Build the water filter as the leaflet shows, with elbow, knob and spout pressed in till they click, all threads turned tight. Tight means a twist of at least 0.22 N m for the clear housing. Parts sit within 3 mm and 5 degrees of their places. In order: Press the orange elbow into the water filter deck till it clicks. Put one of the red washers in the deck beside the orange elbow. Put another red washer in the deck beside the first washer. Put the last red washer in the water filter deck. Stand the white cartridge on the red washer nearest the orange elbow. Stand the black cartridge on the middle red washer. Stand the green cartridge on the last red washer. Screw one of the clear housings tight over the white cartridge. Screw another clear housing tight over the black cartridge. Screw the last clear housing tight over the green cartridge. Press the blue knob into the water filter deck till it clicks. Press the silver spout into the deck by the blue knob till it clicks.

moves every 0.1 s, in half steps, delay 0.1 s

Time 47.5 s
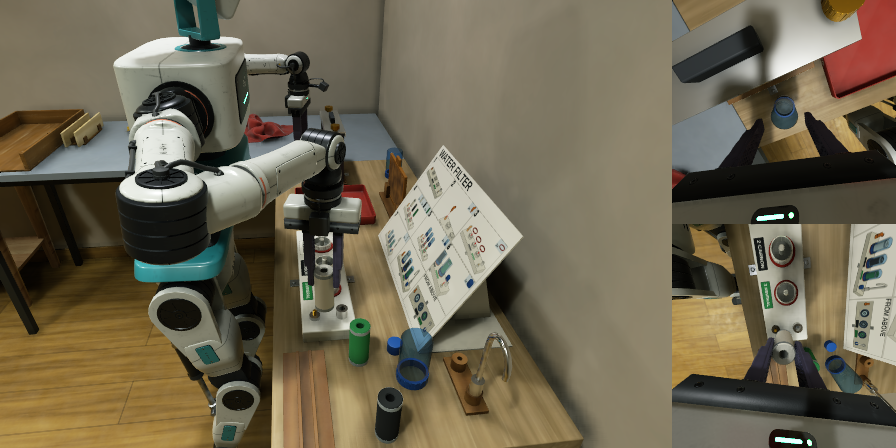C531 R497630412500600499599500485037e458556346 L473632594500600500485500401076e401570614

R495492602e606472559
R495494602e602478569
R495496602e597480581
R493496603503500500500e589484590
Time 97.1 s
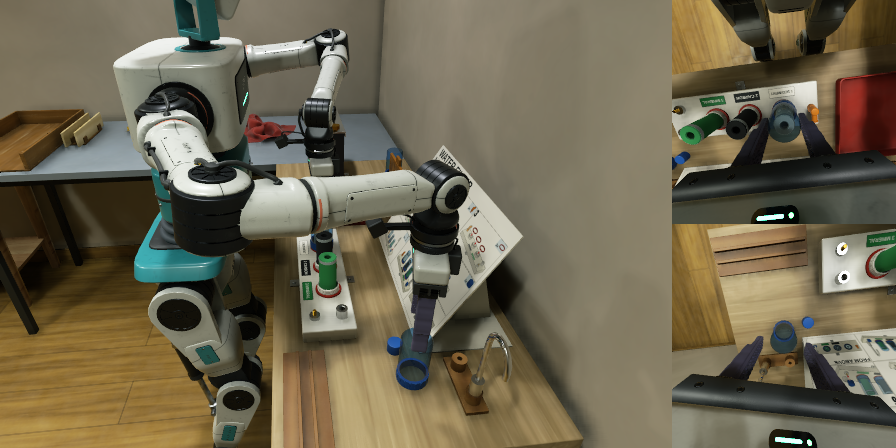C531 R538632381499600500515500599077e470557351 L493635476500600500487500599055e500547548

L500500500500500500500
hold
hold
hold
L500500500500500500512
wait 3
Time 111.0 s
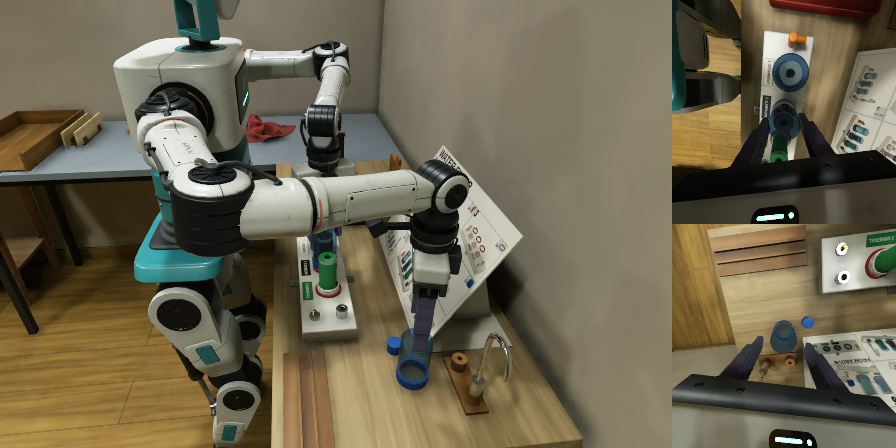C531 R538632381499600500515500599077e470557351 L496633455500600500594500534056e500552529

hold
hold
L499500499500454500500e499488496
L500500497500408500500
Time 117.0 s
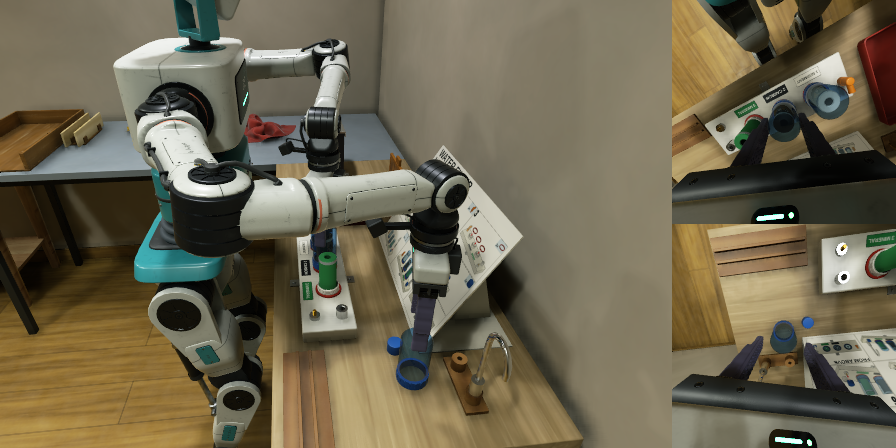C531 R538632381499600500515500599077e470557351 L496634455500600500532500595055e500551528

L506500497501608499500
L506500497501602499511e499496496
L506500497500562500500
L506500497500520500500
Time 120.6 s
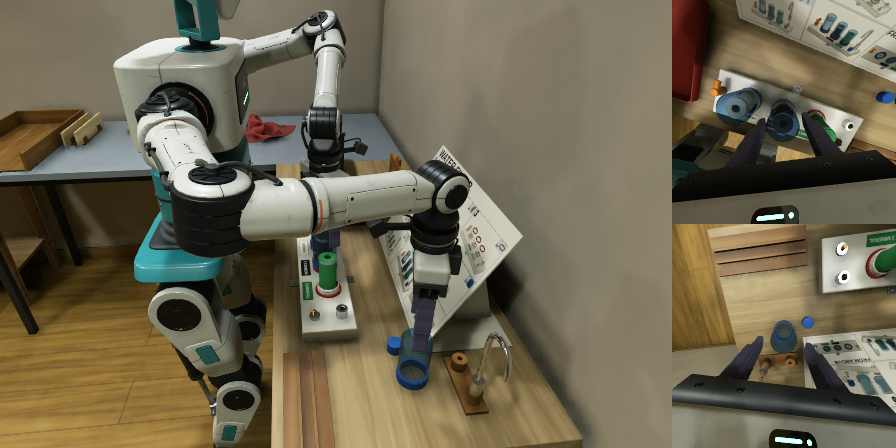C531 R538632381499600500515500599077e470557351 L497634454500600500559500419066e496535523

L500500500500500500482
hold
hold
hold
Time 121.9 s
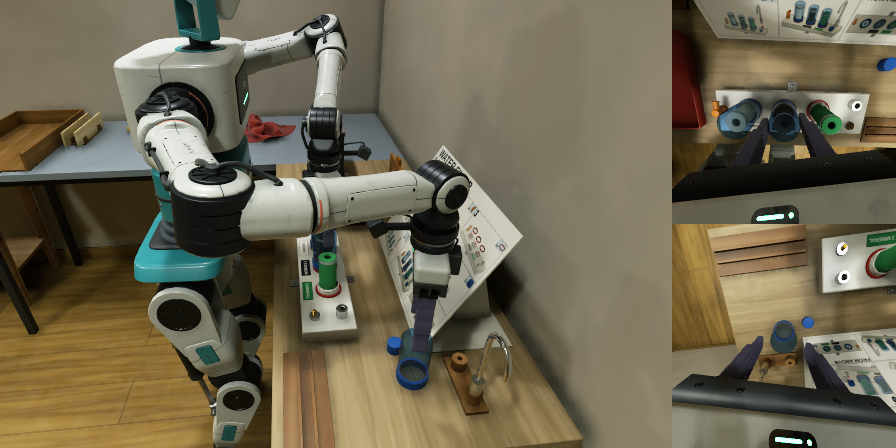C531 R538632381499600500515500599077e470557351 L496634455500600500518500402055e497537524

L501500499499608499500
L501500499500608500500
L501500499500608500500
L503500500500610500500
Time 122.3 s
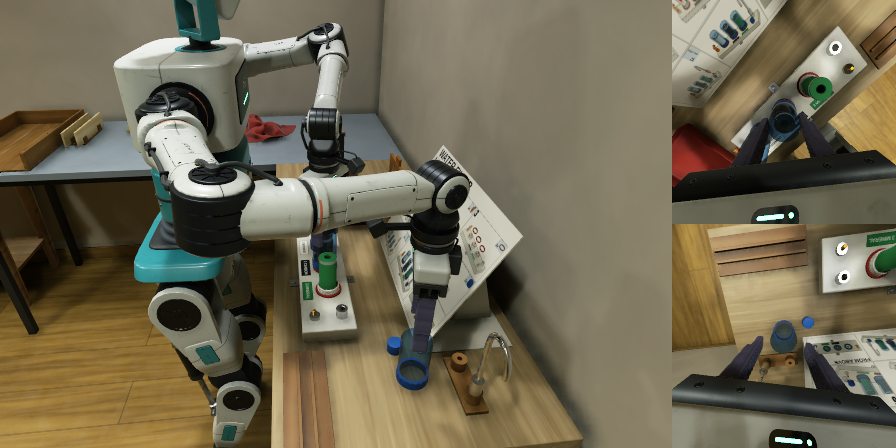C531 R538632381499600500515500599077e470557351 L496634454500600500431500427055e498543525

L503500500500610500500
L503500500500608500500
L503500500500608500500
L504500502500608500500
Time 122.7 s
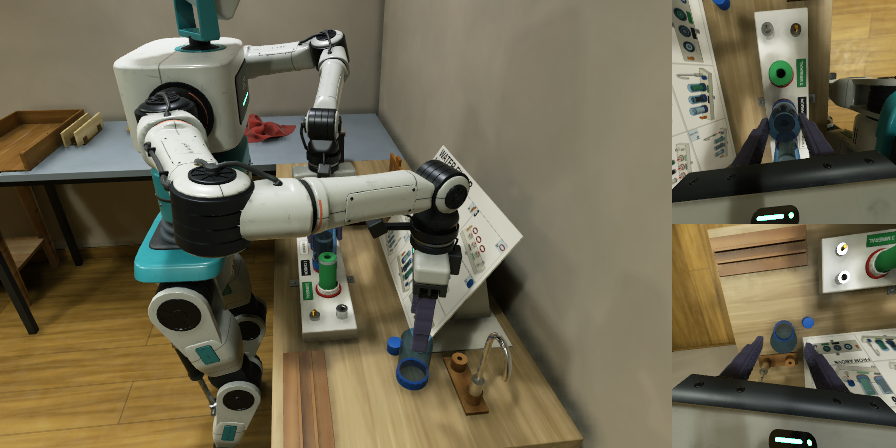C531 R538632381499600500515500599077e470557351 L496634454500600500400500502055e499546526

L504500502500608500500
L504500502500608500500
L506500500500608500500
L506500500500610500500
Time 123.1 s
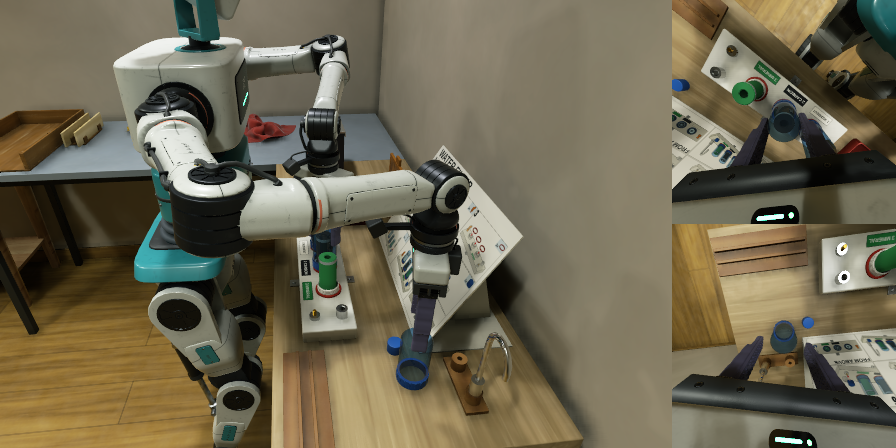C531 R538632381499600500515500599077e470557351 L496634454500600500427500568055e499548527

L506500500500610500500
L506500500500608500500
L507500499500608500500
L507500499500608500500
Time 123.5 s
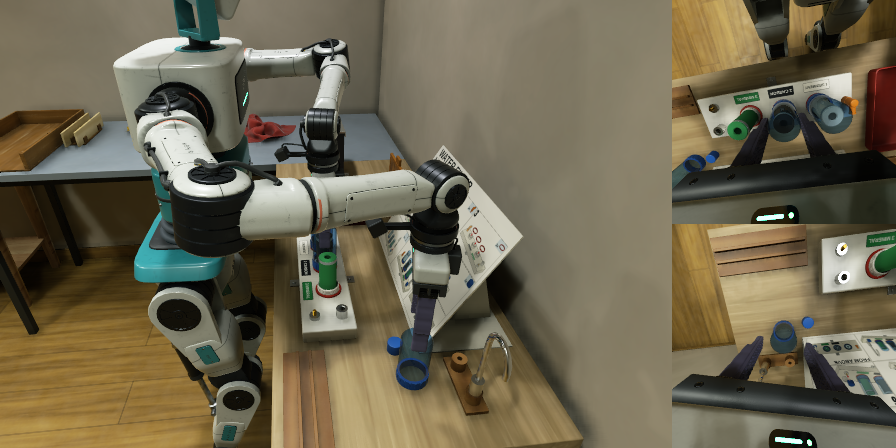C531 R538632381499600500515500599077e470557351 L496634455500600500512500599055e500551528

L507500499500608500500
L507500499500608500500e500502497
L506500497500608500500
L506500497500600500511
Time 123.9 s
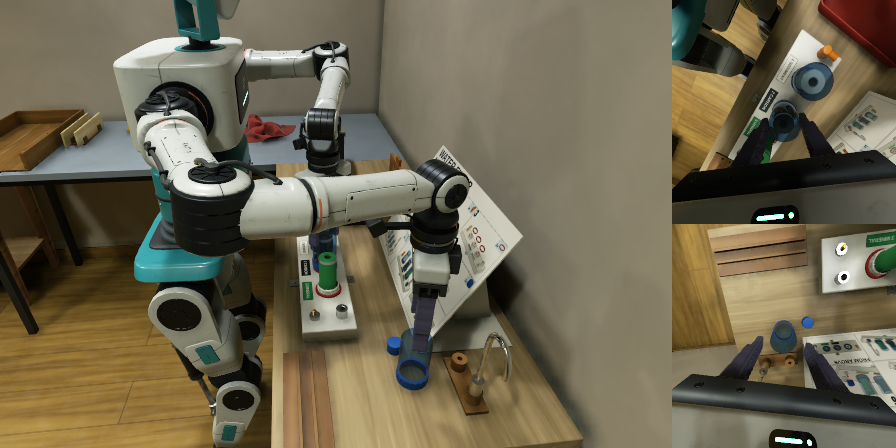C531 R538632381499600500515500599077e470557351 L496635455500600500582500558055e500552529

L507500496500562500500
L506500497500522500500
hold
L499500499
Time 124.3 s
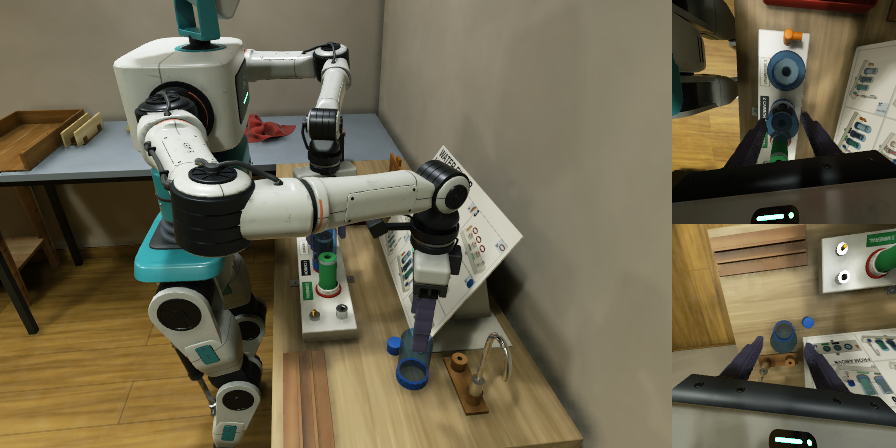C531 R538632381499600500515500599077e470557351 L497635455500600500595500533066e500553529

hold
hold
hold
L500500500500454500500
L500500500500408500500
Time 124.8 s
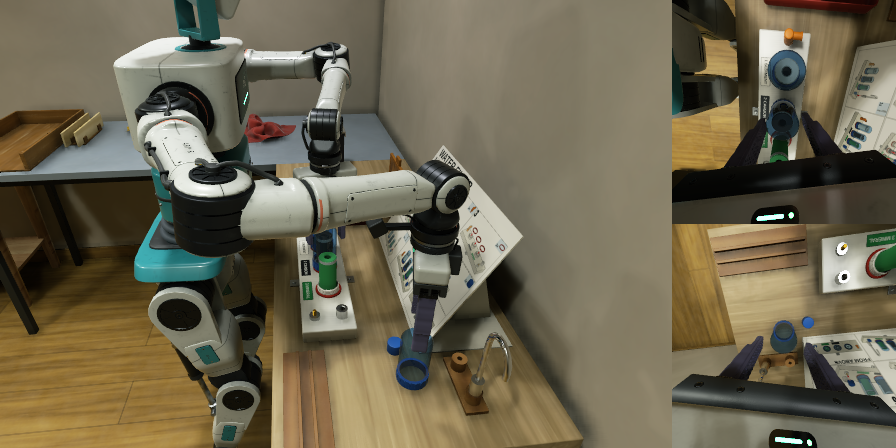C531 R538632381499600500515500599077e470557351 L497635454500600500594500533066e500553528

L500500500500392500500
L500500500500392500500
L500500500500392500500
L500500500500390500500e499486499
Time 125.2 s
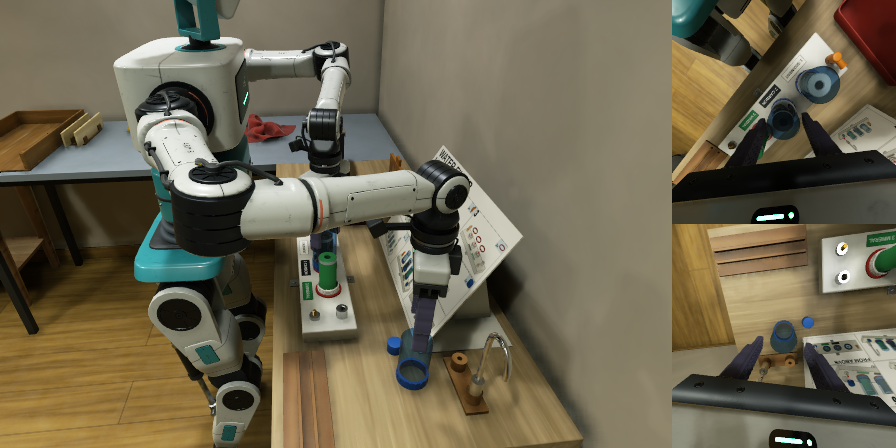C531 R538632381499600500515500599077e470557351 L497634454500600500545500589066e500552528

L499500501500390500500
L499500501500392500500
L500500500500392500500
L501500499500392500500
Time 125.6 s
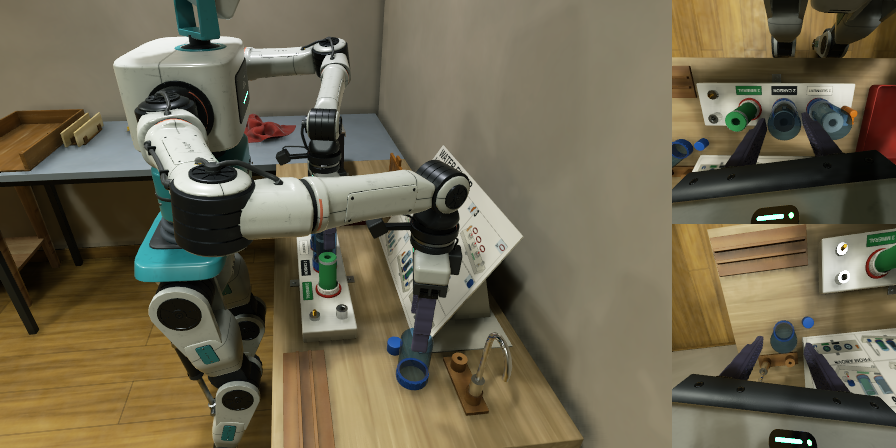C531 R538632381499600500515500599077e470557351 L497635455500600500455500589066e500549527

L500500500500392500500
L500500500500392500500
L500500500500392500500e497486497
L500500500500390500500
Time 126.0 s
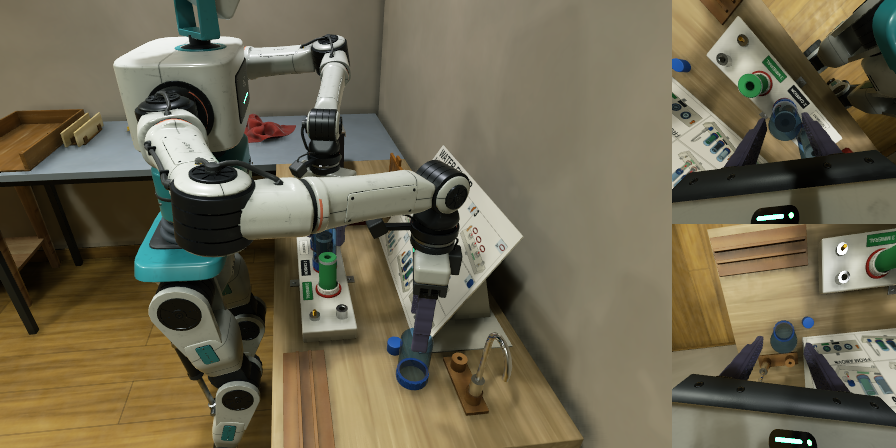C531 R538632381499600500515500599077e470557351 L497635455500600500407500537066e499548527

L500500500500390500500
L500500500500392500500
L500500500499392499500
L500500500499392499500
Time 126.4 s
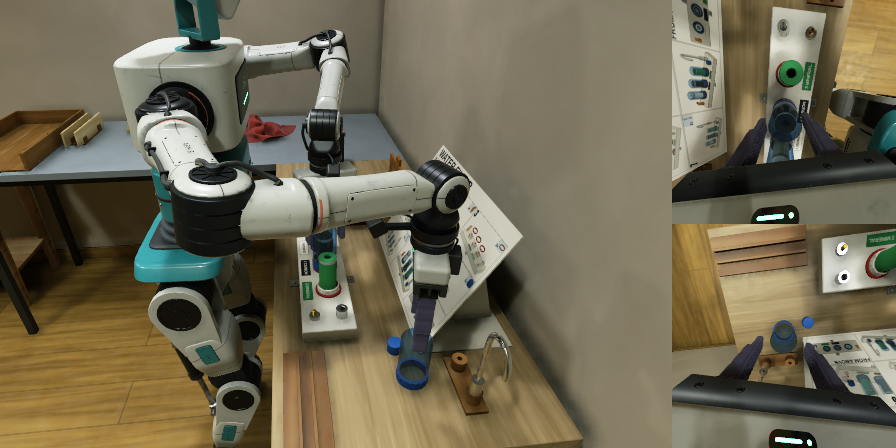C531 R538632381499600500515500599077e470557351 L497635454500600500416500446066e499544526

L500500500500392500500e494480494
L500500500500392500500
L500498500500392500500
L500500500500392500500
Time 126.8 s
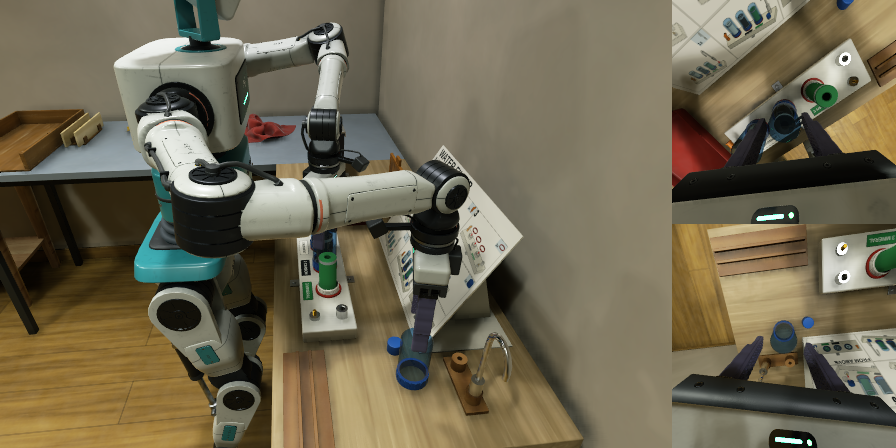C531 R538632381499600500515500599077e470557351 L497635454500600500473500404066e498541525

L500500500500390500500
L500500500500398500500
L500500500500438500500
L500500500500480500500
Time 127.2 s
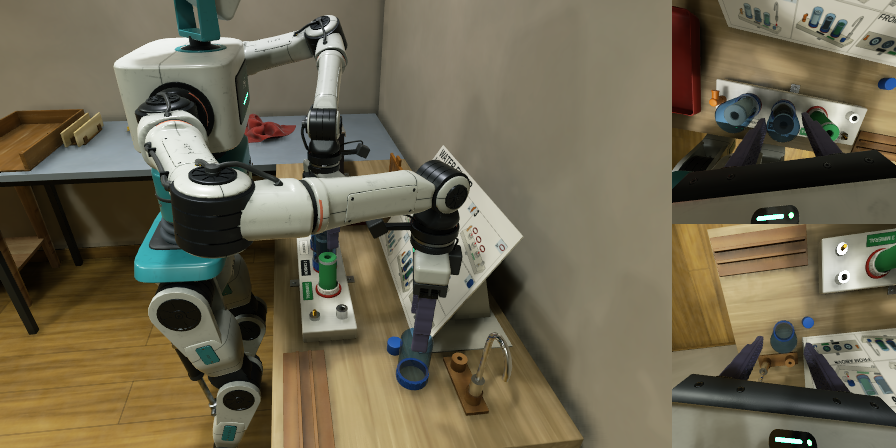C531 R538632381499600500515500599077e470557351 L497635455500600500552500414066e496537524

hold
L500500500500500500482
hold
hold
hold
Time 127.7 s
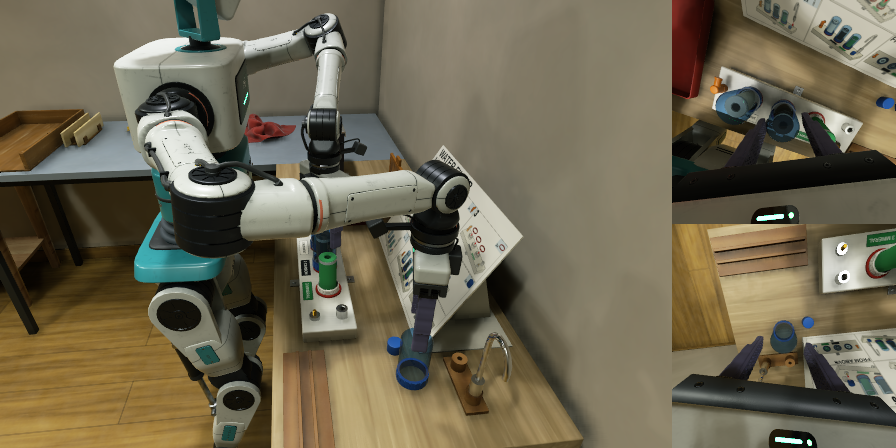C531 R538632381499600500515500599077e470557351 L497635455500600500560500420062e496537523

hold
hold
L502500496499508499492
L502500496499544499500
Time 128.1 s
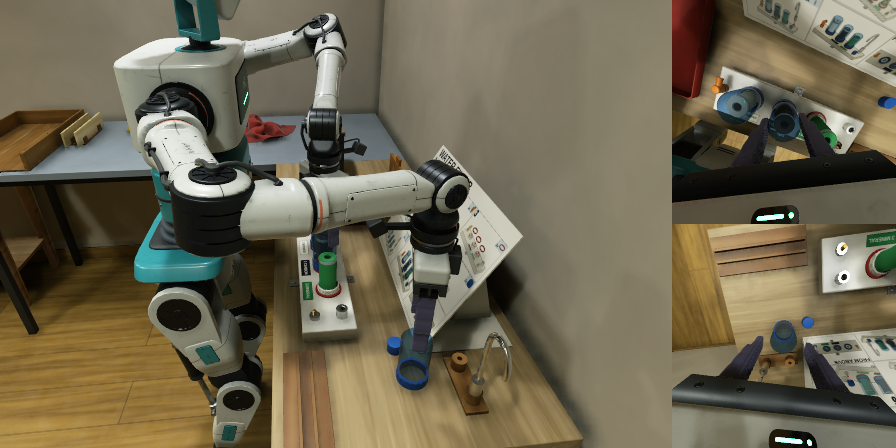C531 R538632381499600500515500599077e470557351 L496635455500600501559500419055e496537523

L502500496499582501500
L502500496499598501500
L501500499499602501500
L501500499499602501500
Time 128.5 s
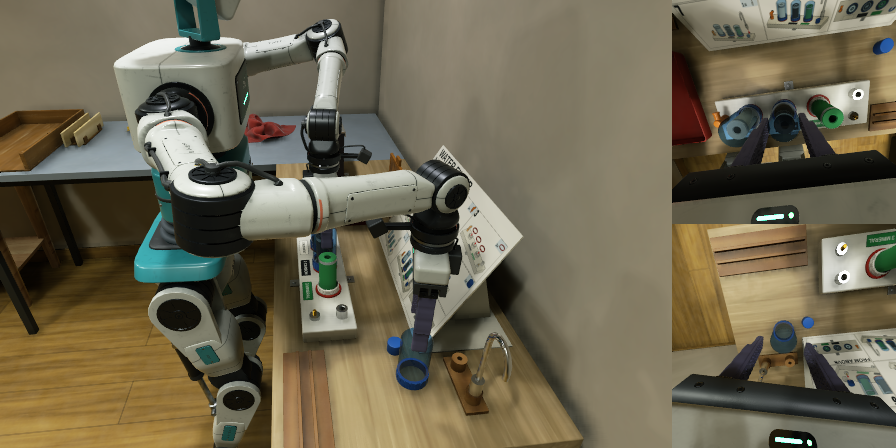C531 R538632381499600500515500599077e470557351 L497635455500600500502500400055e497539524

L501500499499602501500
L501500499499602501500
L501500499499600501500
L503500500499600501500
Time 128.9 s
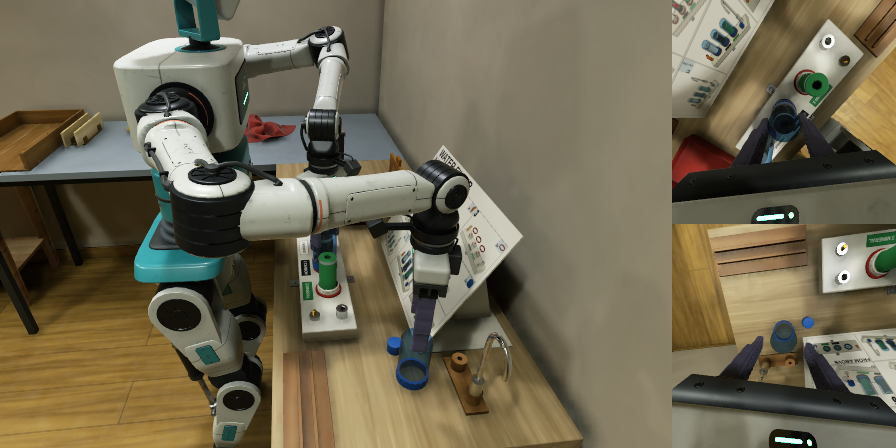C531 R538632381499600500515500599077e470557351 L496635454500600500431500428055e498543526

L501500501500602500500
L503500500500602500500
L504500502501600501500e501506501
L504500502501600501500
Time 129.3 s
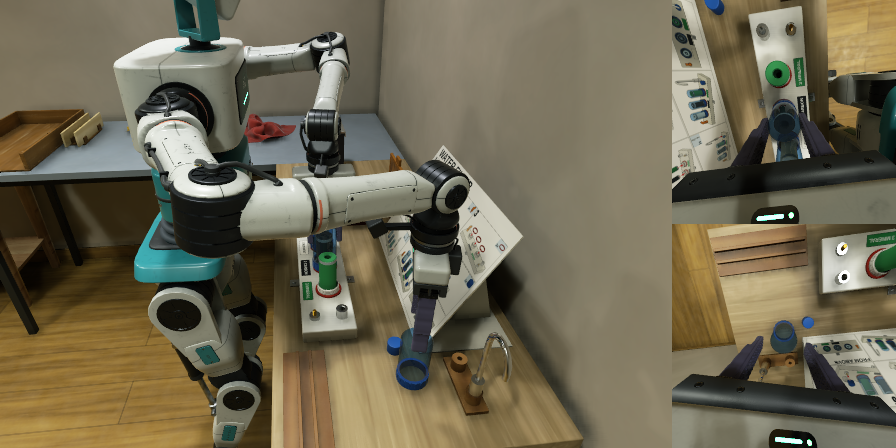C531 R538632381499600500515500599077e470557351 L496635454500600500400500497055e499547527

L504500502501602501500
L504500502501602501500
L506500503501600501500
L507500502500600500500
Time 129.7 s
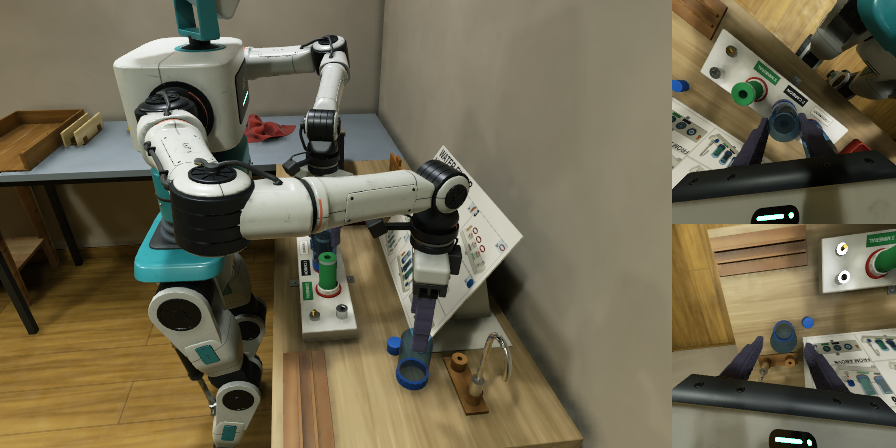C531 R538632381499600500515500599077e470557351 L496635454500600500427500568055e500548527

L507500502500596500500
L507500502500574500500
L507500499500546500500
L507500499501522499500
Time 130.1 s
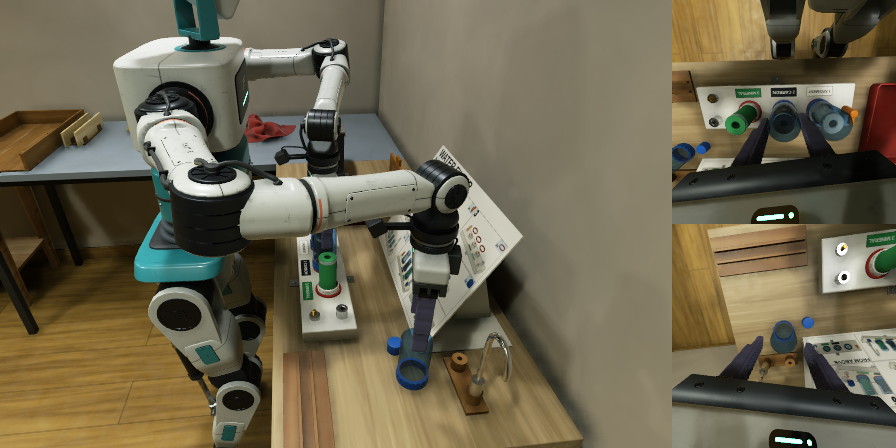C531 R538632381499600500515500599077e470557351 L496635455500600500482500598055e500551528

hold
hold
L506500500500510500500
L506500500500516500500
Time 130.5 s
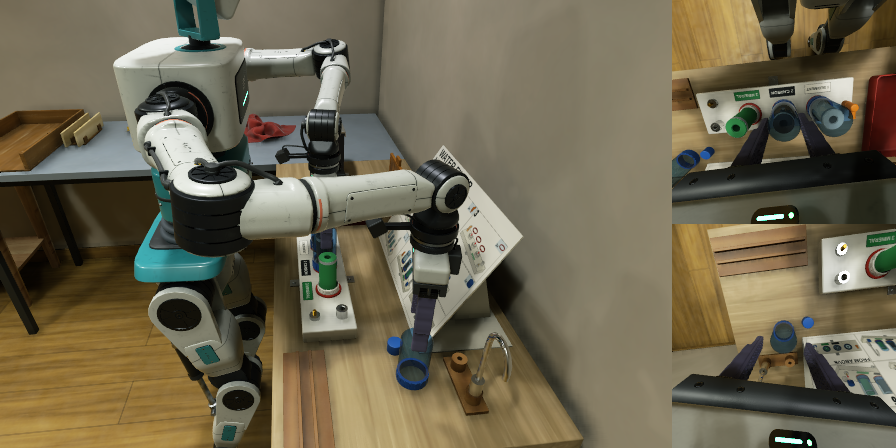C531 R538632381499600500515500599077e470557351 L496635455500600500485500599055e500551528

hold
hold
L500500500500500500500
hold
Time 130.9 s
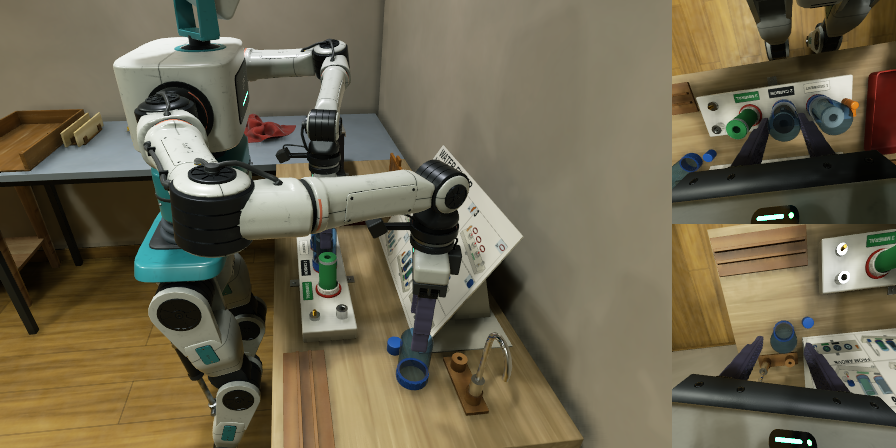C531 R538632381499600500515500599077e470557351 L496635455499600500488500599054e500551528

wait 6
L500500500500500500512
hold
hold
hold
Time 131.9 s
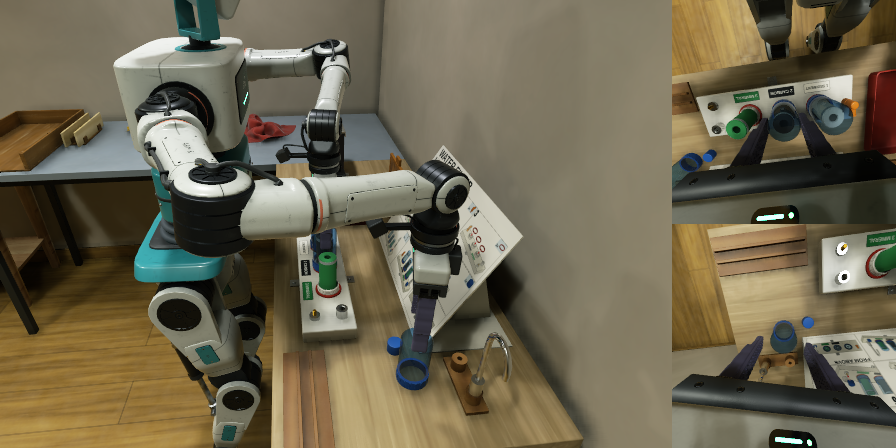C531 R538632381499600500515500599077e470557351 L496635455499600500488500599066e500551528

hold
hold
R500530500500500497500
R499556499
R499554499
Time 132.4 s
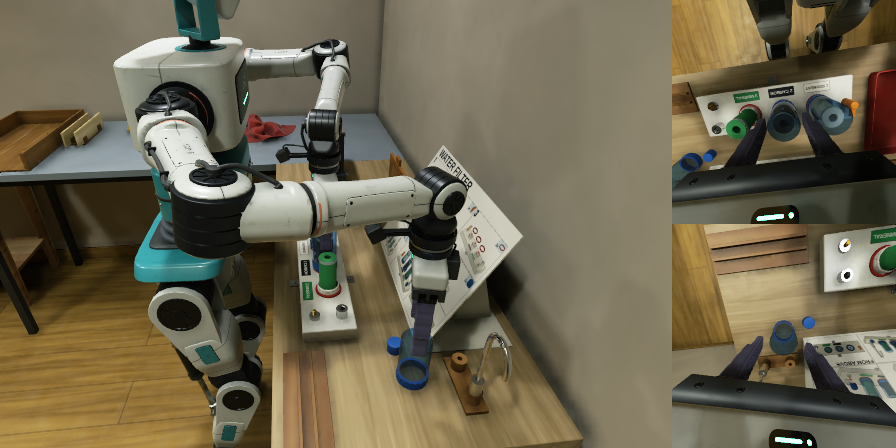C531 R537638381500600500515500599077e469558351 L496635455499600500488500599066e500551528

R501536499
R500516500
R500504500
R500500500
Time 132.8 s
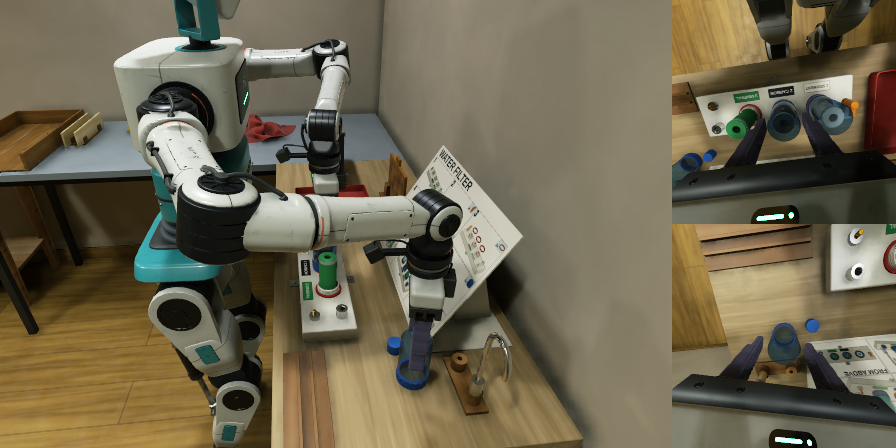C531 R538643381500600500515500599077e470560351 L496635455499600500488500599066e500551528

R500500500500500500472
hold
hold
hold
hold
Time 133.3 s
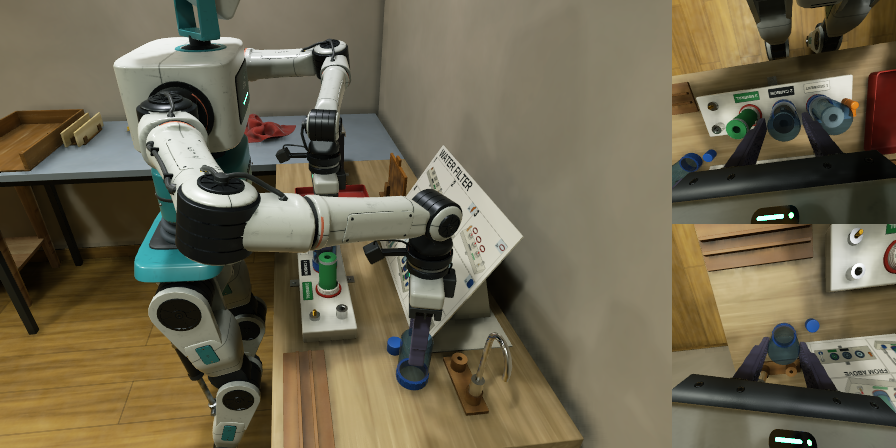C531 R538643381500600500515500599054e470560351 L496635455499600500488500599066e500551528

hold
R500500500500500500492
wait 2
R496476504500496500500 L503476500501506499500
R488452511500488500500 L506452503501508499500
R474438528500480500500 L511446517
R462434544500472500500 L515454536
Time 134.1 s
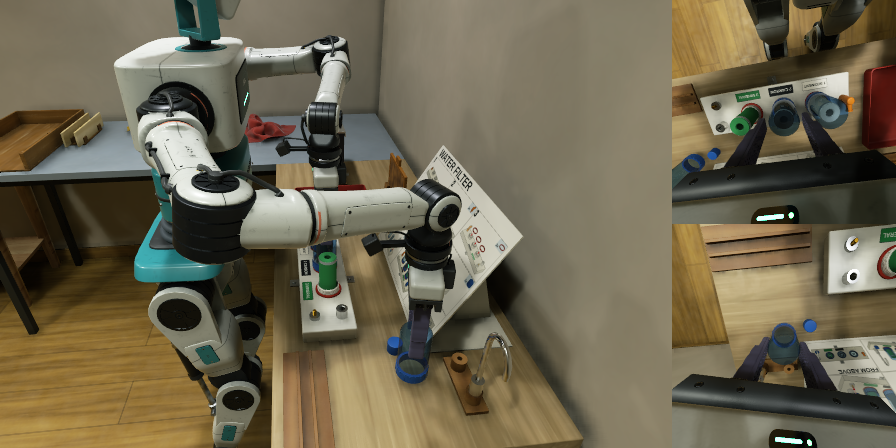C531 R536636382501600500509500600054e468558350 L497628455500600500492500600066e500546530

R455440557499464501500 L524470563
R450448567500460503500 L529486583
R449454571500460503500 L533500593500500500500
R449456571501460501500 L533510593
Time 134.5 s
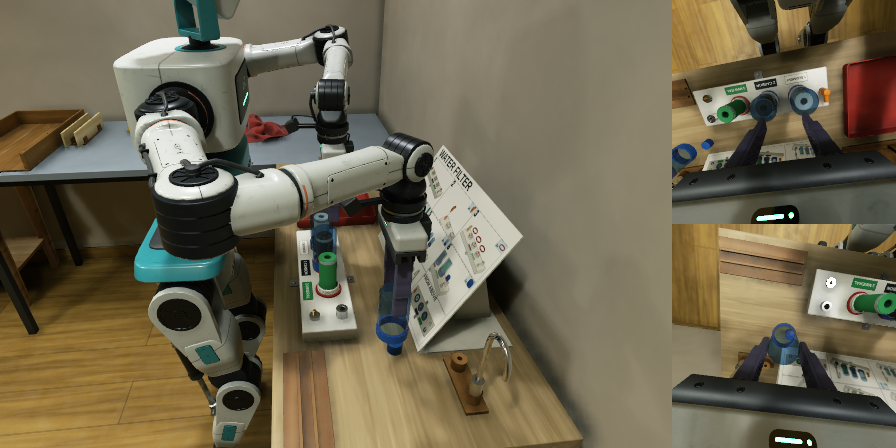C531 R526623396501600500481501598054e466556350 L503623470500600500492500600066e500544547

R449456571501458501500e513480507 L531518590
R449456571500458503500 L528520584
R447458572500456503500 L520518567
R447462572501456501500 L515514547501500499500
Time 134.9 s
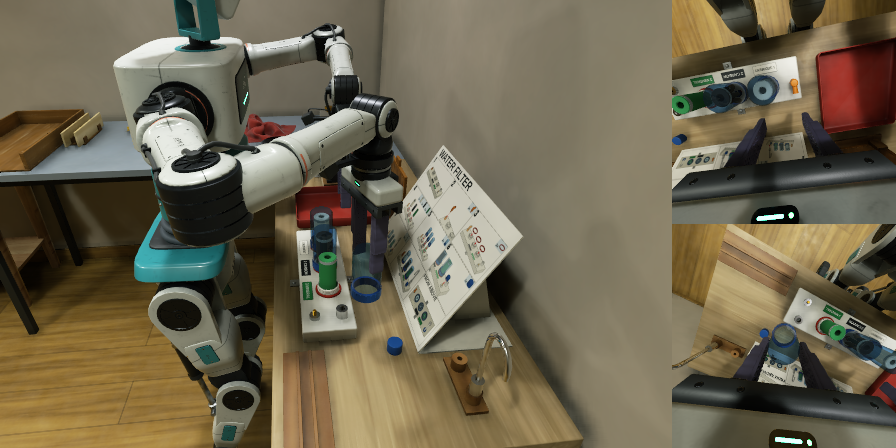C531 R514614412500600499451501587054e471552352 L509626489500600500492500600066e497547564

R446472574501460501500 L508506523
R446482577501464501500
R453498567501470501500 L500500500
R462512553501478501500
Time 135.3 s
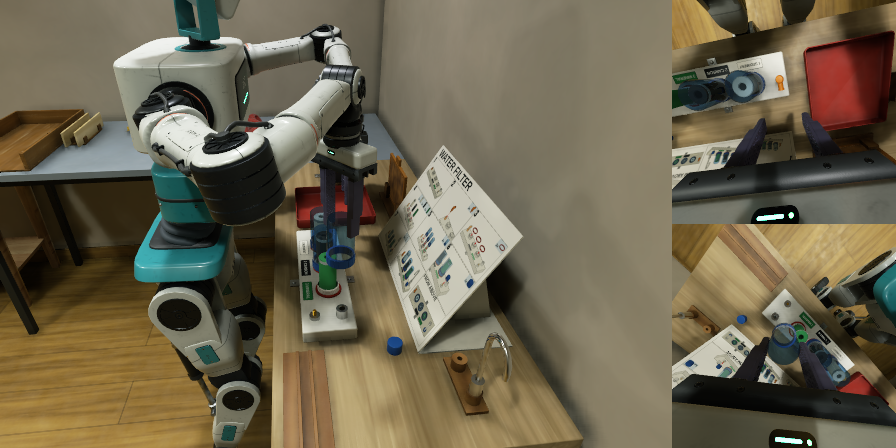C531 R502608428501600499427501568054e480549358 L510628494501600500492500600066e496547566

R478516529501488501500 L500500500
R496512510
hold
R500502500
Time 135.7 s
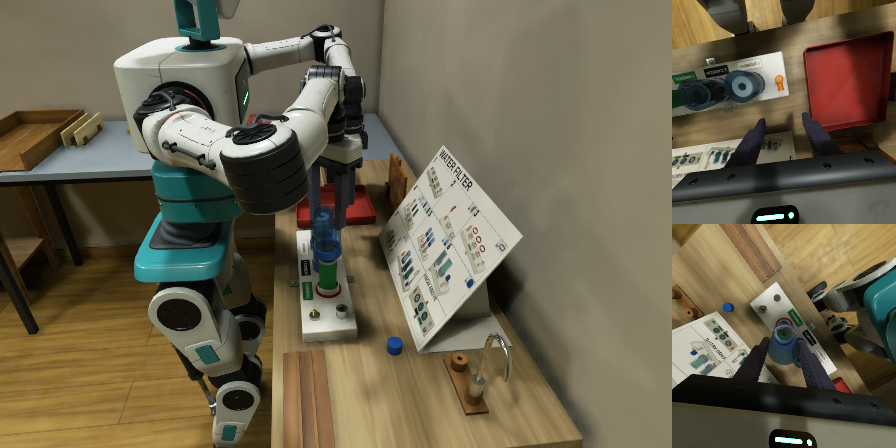C531 R498611434500600500422500562054e483549360 L510628494501600501492500600066e496547566

hold
hold
R501532499e499504499
R501562499
R500568500
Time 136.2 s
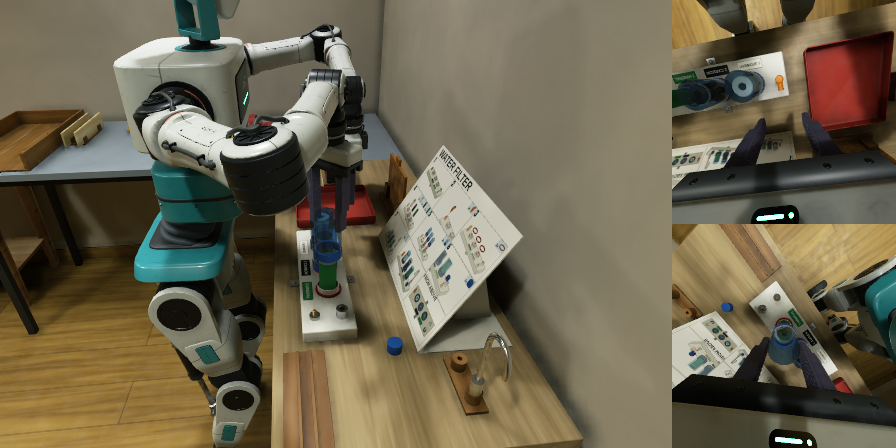C531 R499614433500600500422500563054e483549360 L510628494501600500492500600066e496547566

R500560500
R500550500
R500542500
R501530501
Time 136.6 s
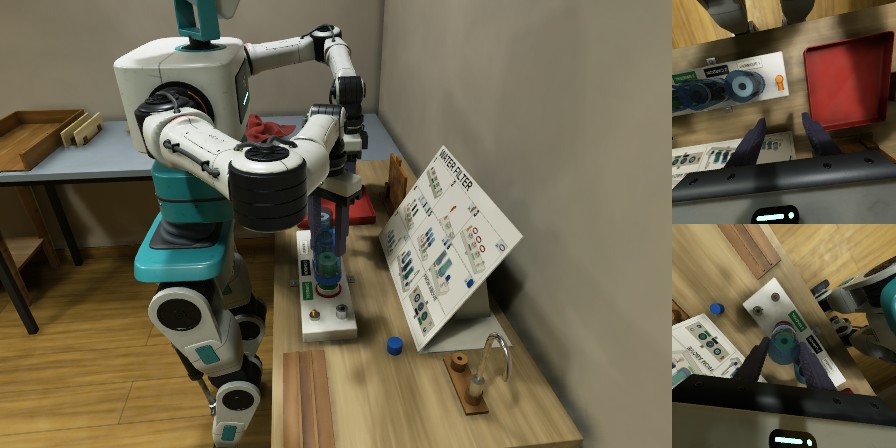C531 R499628433500600500422500563054e483555360 L510628494501600500492500600066e496547566

R501520501
R500510500
hold
hold
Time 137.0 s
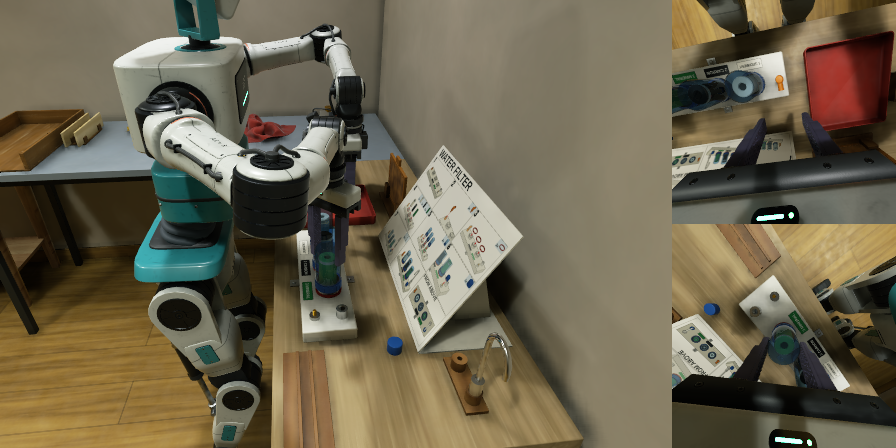C531 R498632433500600500422500563054e484557360 L510628494501600500492500600066e496547566

R503502500500544500500
R503502500500592500500
R503502500500608500500e500500497
R503502500500608500500
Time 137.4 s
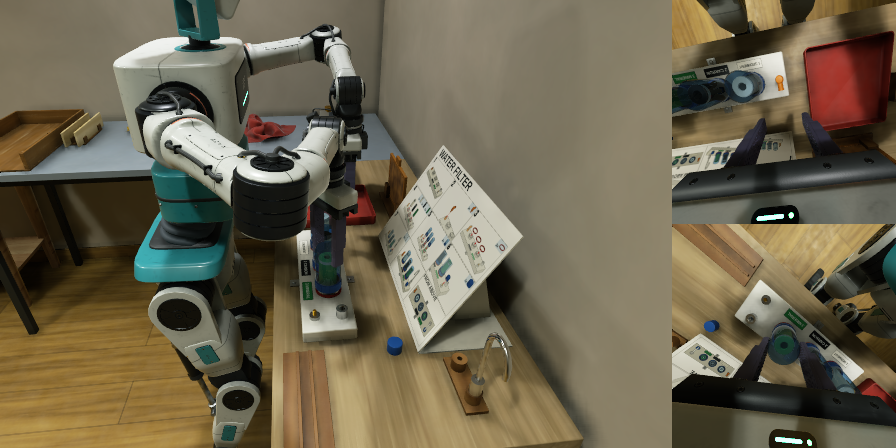C531 R498632433500600500447500585054e484558360 L510628494501600500492500600066e496547566

R503502500500608500500
R503504500500610500500
R503504500500610500500e499500496
R503502500500610500500
